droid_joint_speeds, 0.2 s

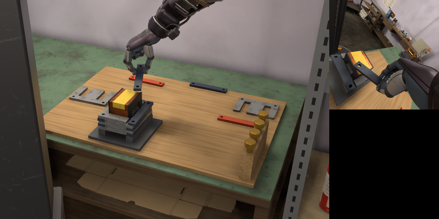R joints 54 81 -85 94 125 -52 -90, 363 -336 155, 0 0 -100, 18 98 0, 14, tips 13 25 104, 19 52 105, 5 52 104, -9 36 47, -18 35 43. Torso joints 798. Base. Camera -756 -202 700, 85 -15 -51, -17 -98 1

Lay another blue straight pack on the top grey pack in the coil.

[0.11, -0.34, -0.17, -0.21, -0.20, 0.69, 1.02, 0.99, 0.000, 0.000, 0.000, 0.000, 0.000, 0.000, 0.000, 0.000, 0.000, 0.000, 0.000, 0.000, 0.000, 0.000, 0.000, -0.001, 0.000, 0.000, 0.00]
